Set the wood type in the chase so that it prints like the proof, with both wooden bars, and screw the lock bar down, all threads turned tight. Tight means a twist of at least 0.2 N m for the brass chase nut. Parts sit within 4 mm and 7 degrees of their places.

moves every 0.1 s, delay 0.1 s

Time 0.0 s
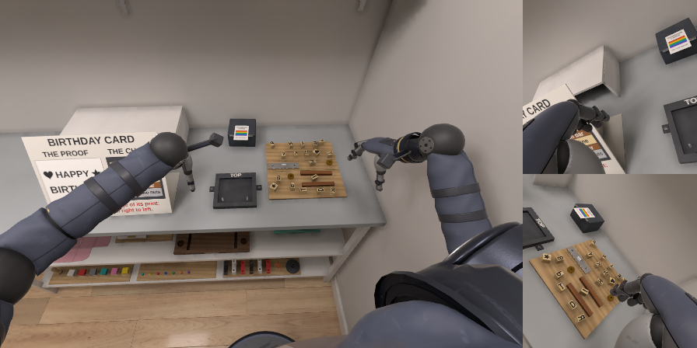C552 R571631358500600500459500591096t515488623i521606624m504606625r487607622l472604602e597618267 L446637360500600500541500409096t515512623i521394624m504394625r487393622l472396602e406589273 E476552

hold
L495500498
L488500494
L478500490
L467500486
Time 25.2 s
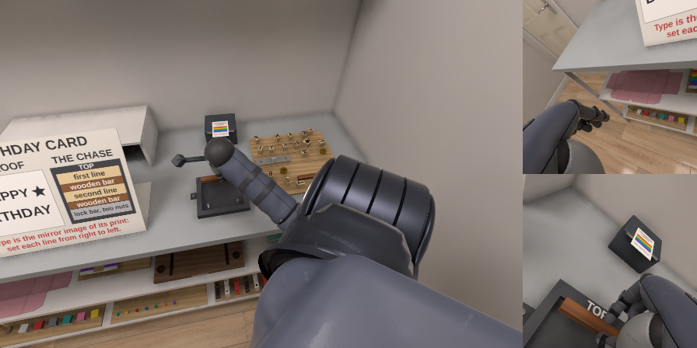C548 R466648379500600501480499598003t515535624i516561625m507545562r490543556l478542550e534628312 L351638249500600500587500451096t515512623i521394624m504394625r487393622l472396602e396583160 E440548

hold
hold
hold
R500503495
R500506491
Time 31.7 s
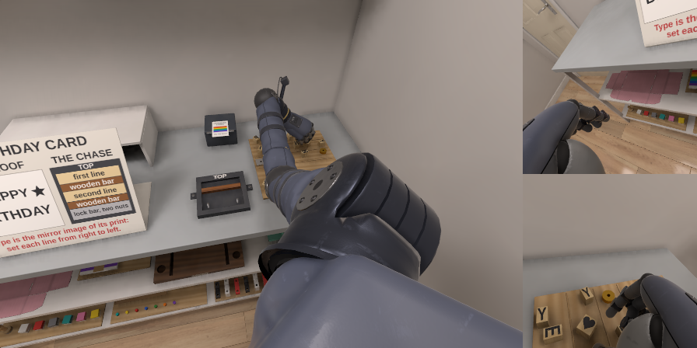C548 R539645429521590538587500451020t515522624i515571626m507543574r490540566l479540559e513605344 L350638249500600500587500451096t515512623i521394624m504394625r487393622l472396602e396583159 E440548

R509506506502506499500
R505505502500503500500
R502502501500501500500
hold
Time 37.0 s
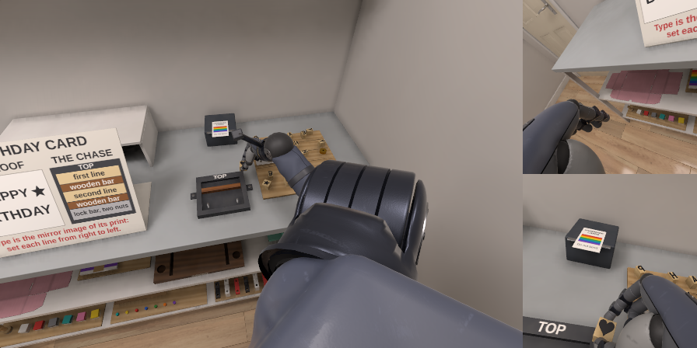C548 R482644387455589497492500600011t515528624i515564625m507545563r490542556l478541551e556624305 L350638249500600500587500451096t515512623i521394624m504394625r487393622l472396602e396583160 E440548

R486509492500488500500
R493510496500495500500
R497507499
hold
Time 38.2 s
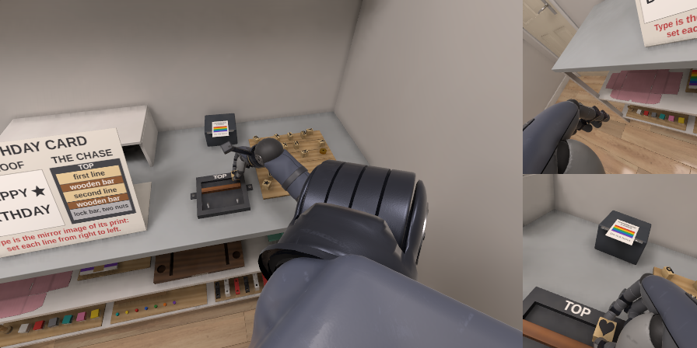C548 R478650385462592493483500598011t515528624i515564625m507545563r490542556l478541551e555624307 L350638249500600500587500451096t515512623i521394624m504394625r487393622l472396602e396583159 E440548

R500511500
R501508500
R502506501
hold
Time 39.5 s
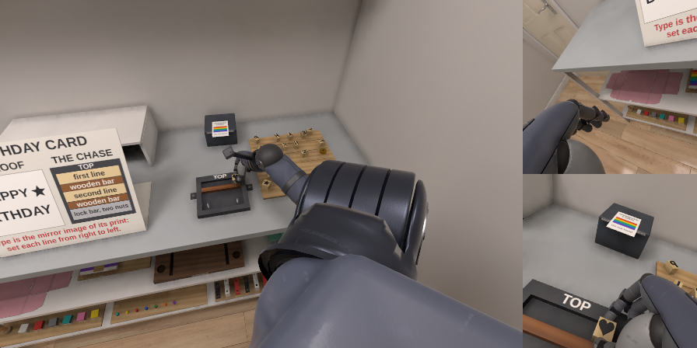C548 R478654385462592493483500598012t516528624i515564625m507545563r490542556l478541551e555625306 L350638249500600500587500451096t515512623i521394624m504394625r487393622l472396602e396583160 E440548

Rt500497500i500502500
R500501500
Ri500501500
Rt499497500
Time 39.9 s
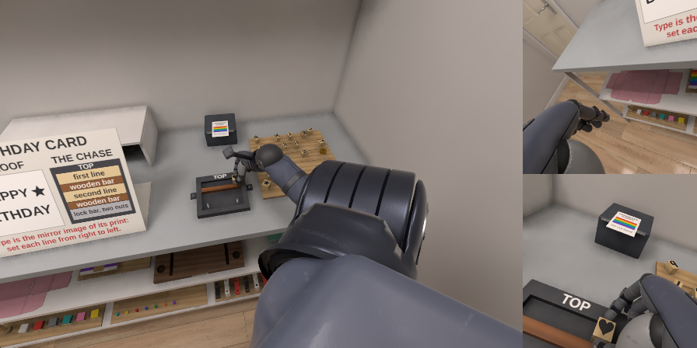C548 R478654385462592493483500598015t516526624i515567625m507545563r490542556l478541551e555625306 L350638249500600500587500451096t515512623i521394624m504394625r487393622l472396602e396583160 E440548

hold
Rt499497501
hold
R500500500t499495501i500503500m500500502r500499501l500499501
R500494500t498494501i500504500m500499506r500497503l501498503
R500487502t498493500m500498507r500499506l500498505
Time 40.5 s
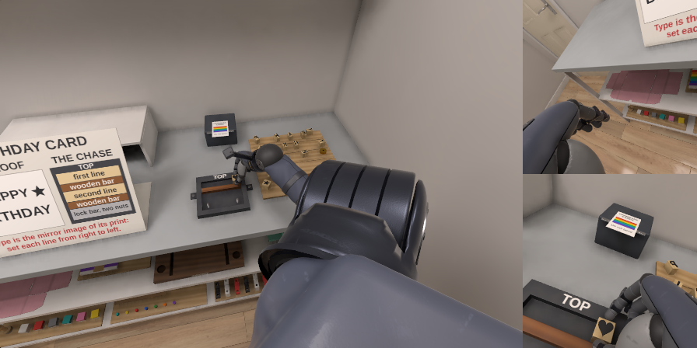C548 R478654385463592493483500598019t516523624i515569625m507544564r490542557l478541552e555624306 L350638249500600500587500451096t515512623i521394624m504394625r487393622l472396602e396583160 E440548

R501482512500498499500t499499500m499499507r500499505
R502481523501496497500t500502500m499500505l500500502
R506483536501494495500r500500502l501500502
R512486545501493493500r500500502
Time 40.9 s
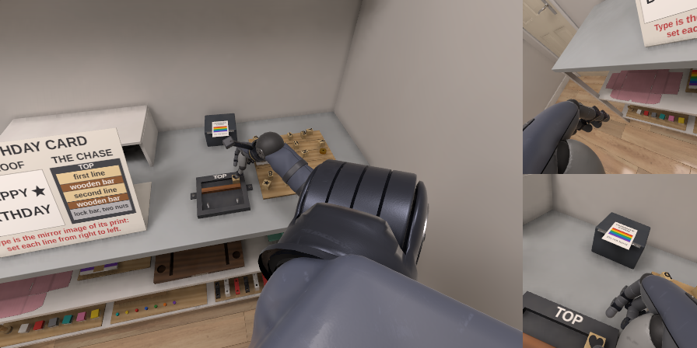C548 R479647393466594493478500598022t515521625i515572625m506543573r490540562l478539556e555620317 L350638249500600500587500451096t515512623i521394624m504394625r487393622l472396602e396583160 E440548

R517489547502492492500m500501501r500500502l500500502
R521492545503491491500r500500502l500500502
R524494543504491491500r500500502
R527496542504491491500
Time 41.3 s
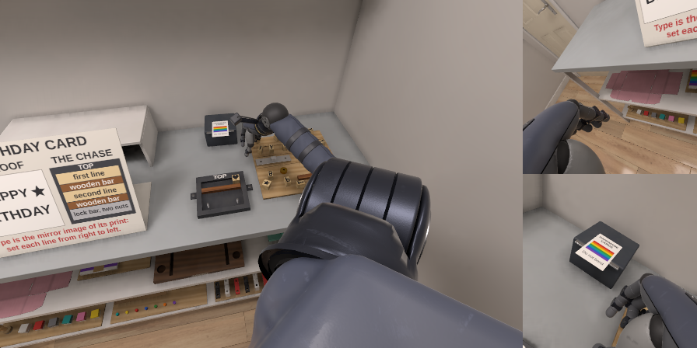C548 R488643413479597492466501594021t515522625i515572625m506544574r490540565l479539559e555608333 L350638249500600500587500451096t515512623i521394624m504394625r487393622l472396602e396583159 E440548

R529499541504491491500
R531501539505491492500
R533504534505492493500
R533506529504493494500
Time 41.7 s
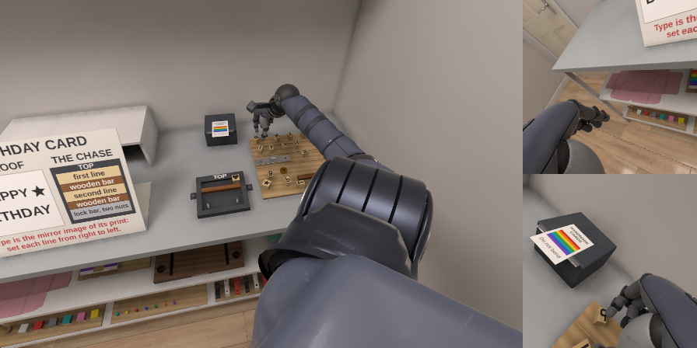C548 R501643431493600496453500588021t515522625i515572625m506544574r490540566l479539559e554599343 L350638249500600500587500451096t515512623i521394624m504394625r487393622l472396602e396583159 E440548

R527506520503495495500
R521506513503497496500
R514508507502498498500
R507507503
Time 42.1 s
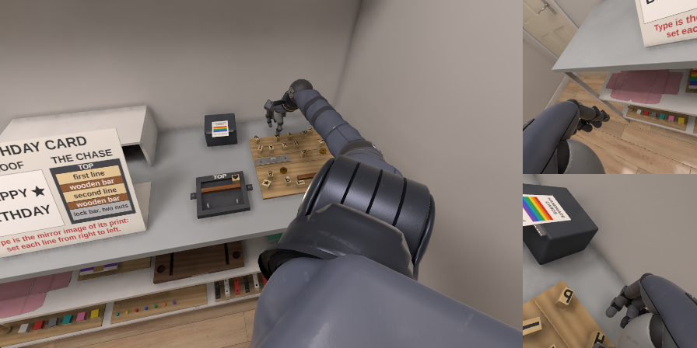C548 R513646440500600500447500585021t515522625i515572625m506544574r490540566l479539559e553595345 L350638249500600500587500451096t515512623i521394624m504394625r487393622l472396602e396583159 E440548

R503504501
hold
hold
hold
R499507499
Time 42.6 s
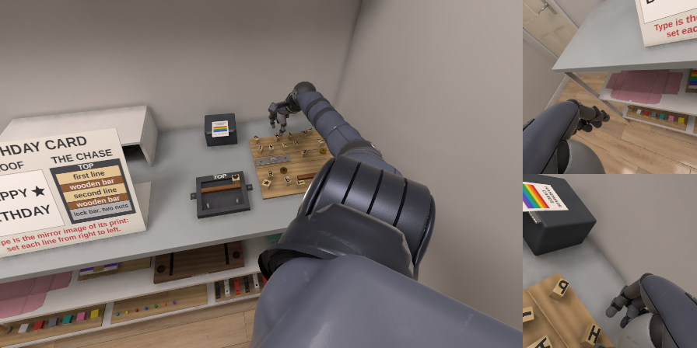C548 R514647440500600500446500584021t515522625i515572625m506544574r490540566l479539559e553596345 L350638249500600500587500451096t515512623i521394624m504394625r487393622l472396602e396583159 E440548

R499513499
R500514500
R500512500
R500509499
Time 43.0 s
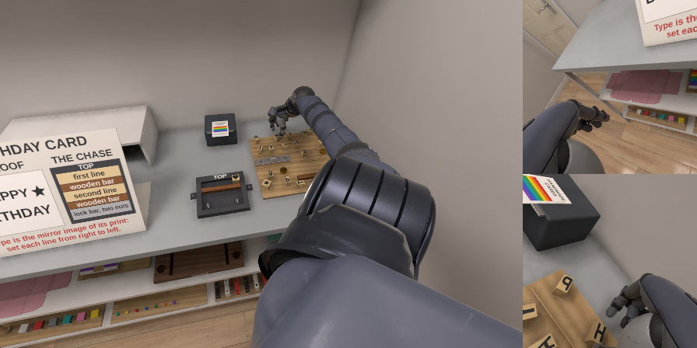C548 R514652440500600500446500584021t515522625i515572625m506544574r490540566l479539559e551597345 L350638249500600500587500451096t515512623i521394624m504394625r487393622l472396602e396583159 E440548

R500505499
R500503500
hold
R500500500
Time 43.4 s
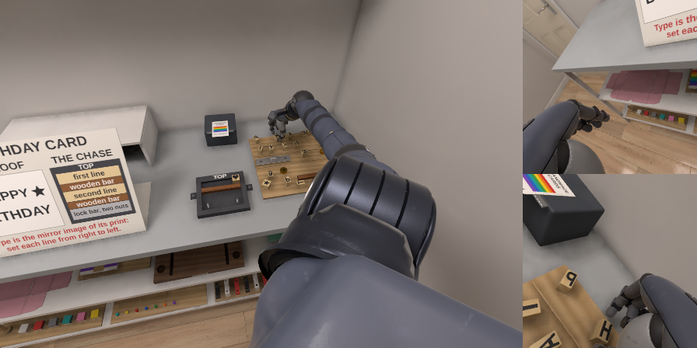C548 R514655440500600500446500584021t515522625i515572625m506544574r490540566l479539559e550598345 L350638249500600500587500451096t515512623i521394624m504394625r487393622l472396602e396583160 E440548

hold
Rt500505500i500496500
Rt500506500
Rt500506500i500495500
Rt500505500i500495500
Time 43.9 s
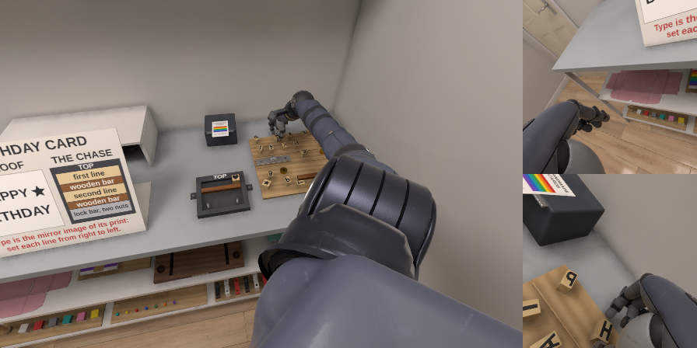C548 R514655440500600500447500584015t515526625i515569625m506544574r490540566l479539559e550598345 L350638249500600500587500451096t515512623i521394624m504394625r487393622l472396602e396583159 E440548

Rt500505500i500495500
Rt500501500i500499500
Rt500505498i500495498r500500499
Rt501509497i501491497m500500497r500500497l500500498
Rt501512497i501489497l501500497
Rt501511497m500500497r500500497
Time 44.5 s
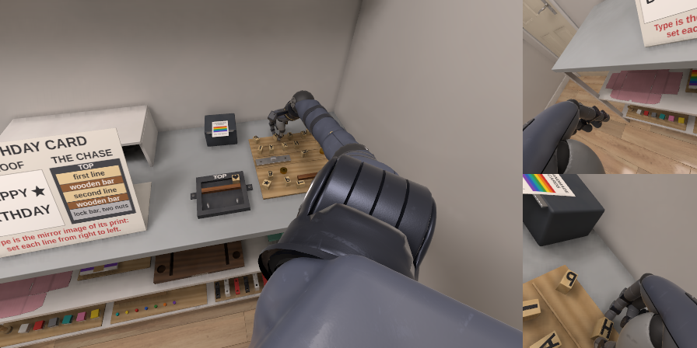C548 R514655440500600500447500584010t515529624i515565625m506544572r490540564l479539558e550598345 L350638249500600500587500451096t515512623i521394624m504394625r487393622l472396602e396583159 E440548

Rt501511497m500500497r500500497l501501497
Rm500500497r500500497
Ri502489497m500500497r500500497l500500498
R500499500m500500497r500501497l500500498
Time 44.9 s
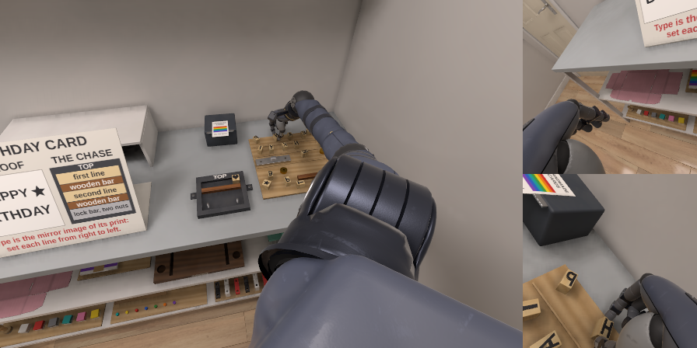C548 R514655440500600500447500584010t515530624i515566625m506544568r490540560l479540555e550598345 L350638249500600500587500451096t515512623i521394624m504394625r487393622l472396602e396583159 E440548

R500492500
R499485498m500500497r500501498l500501498
R494478492
R488475483500502500500
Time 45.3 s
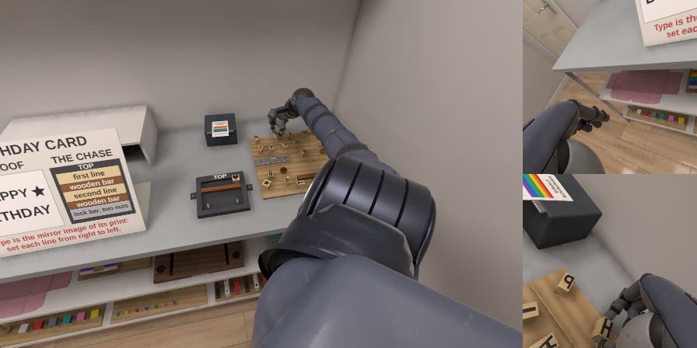C548 R513650439500600500447500585010t515530624i515566625m506544565r491541557l479540552e553597344 L350638249500600500587500451096t515512623i521394624m504394625r487393622l472396602e396583159 E440548

R479479472500505500500m500501498r499501499l500501499
R472486462499507500500
R469491458499508500500
R467494457499509500500r500502499
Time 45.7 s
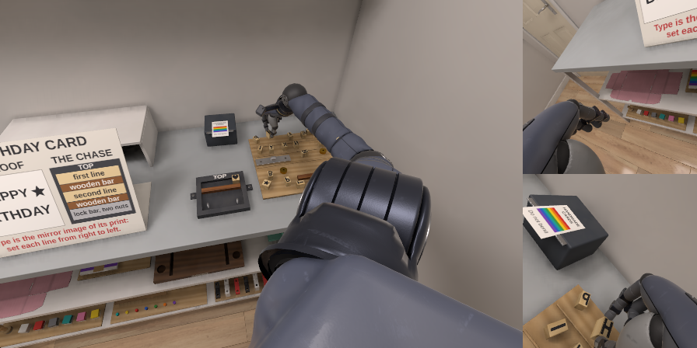C548 R505642428500600500452500588010t515530624i515566625m506545563r490542556l478541551e559600339 L350638249500600500587500451096t515512623i521394624m504394625r487393622l472396602e396583160 E440548

R467497457499509500500
R468499457500509500500
R467501457500509500500
R467502457499509500500
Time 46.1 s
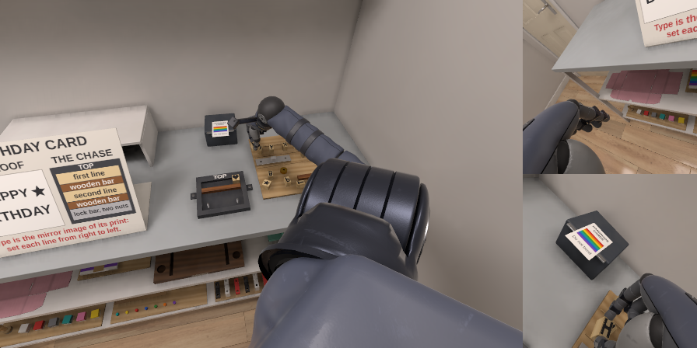C548 R489641406500600501467499594010t515530624i515566625m506545563r490543556l478542551e557609331 L350638249500600500587500451096t515512623i521394624m504394625r487393622l472396602e396583159 E440548

R468505459499508500500e484515492
R471508462499507500500
R477508469499505500500
R483508478500503500500
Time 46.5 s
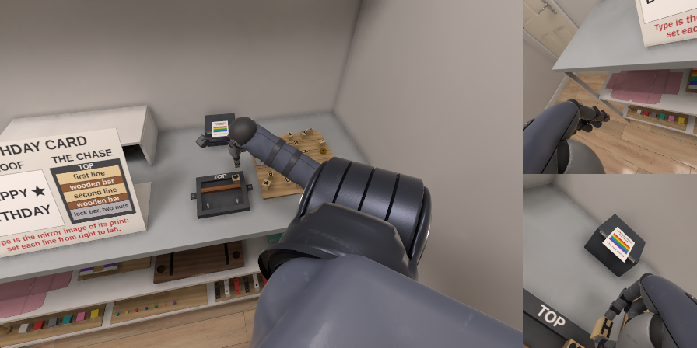C548 R476643389500600500479500598010t515530624i515566625m506545563r490543556l478542551e550616327 L351638249500600500587500451096t515512623i521394624m504394625r487393622l472396602e396583160 E440548

R491509488500502500500
R496510494
R499507498
hold
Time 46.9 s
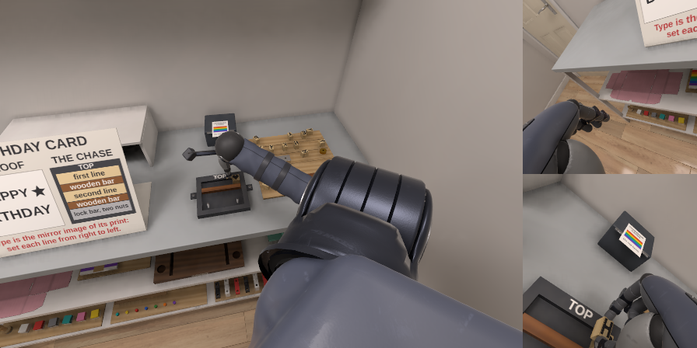C548 R472647384500600500481500598010t515530624i515566625m506545563r490543556l478542551e548618325 L350638249500600500587500451096t515512623i521394624m504394625r487393622l472396602e396583160 E440548

hold
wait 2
R501500499
R501501499
R501503499
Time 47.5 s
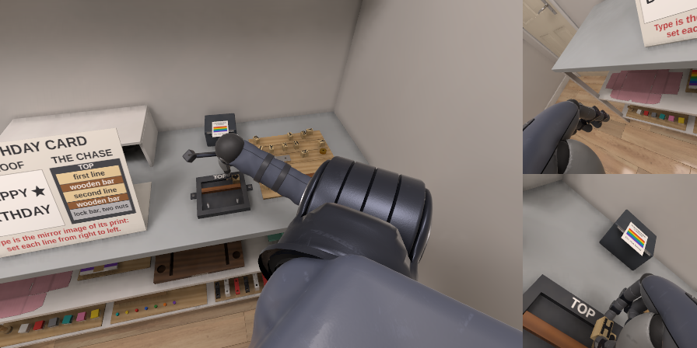C548 R472647383500600500481500598010t515530624i515566625m506545563r490543556l478542551e548618324 L350638249500600500587500451096t515512623i521394624m504394625r487393622l472396602e396583159 E440548

R500507499
R500509500
R500510500
R500510500
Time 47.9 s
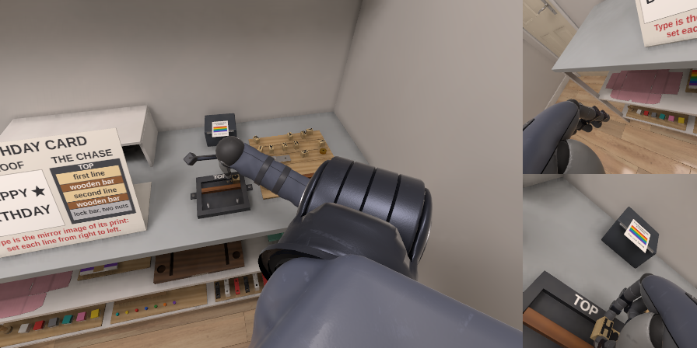C548 R472650383500600500481500598010t515530624i515566625m506545563r490543556l478542551e548619323 L350638249500600500587500451096t515512623i521394624m504394625r487393622l472396602e396583159 E440548

R501508501
R501506501
R501504501
R502502501
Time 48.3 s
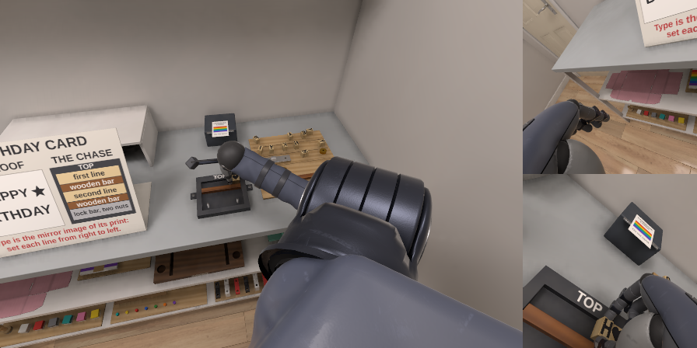C548 R473654384500600500481500598010t515530624i515566625m506545563r490543556l478542551e549620322 L350638249500600500587500451096t515512623i521394624m504394625r487393622l472396602e396583159 E440548

hold
hold
hold
Rt500505499i501494499
Rt500501500i500499500
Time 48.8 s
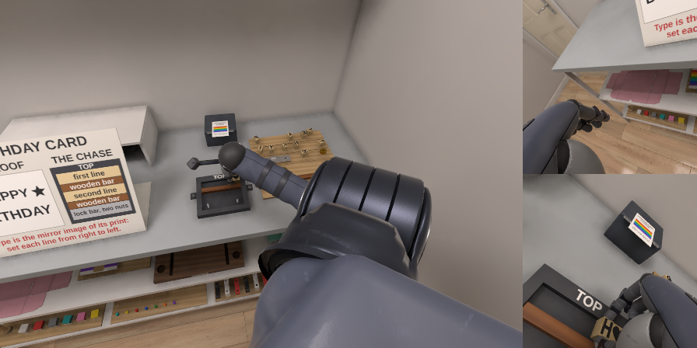C548 R473654384500600500481500598010t515530624i515566625m506545563r490543556l478542551e549619322 L350638249500600500587500451096t515512623i521394624m504394625r487393622l472396602e396583159 E440548

Rt500498500i500501500
Rt500497500i500503500
hold
hold
